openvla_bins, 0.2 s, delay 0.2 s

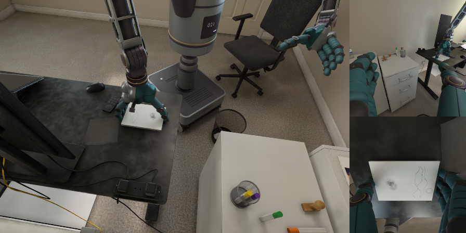R -168 -11 926, -6 59 81, -99 -14 3, 202, tips 0 -124 230, 37 108 234, 0 108 235, -37 108 235. L 645 -297 867, -62 66 -43, -79 -52 33, 202, tips 0 120 232, 37 -117 234, 0 -117 234, -37 -117 234. Camera 1494, 4 -59 -81

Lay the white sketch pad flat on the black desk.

128 118 116 128 128 128 255 128 126 126 128 130 127 128 130 127 128 130 127 128 128 128 128 128 128 255 128 128 128 128 128 128 128 128 128 128 128 128
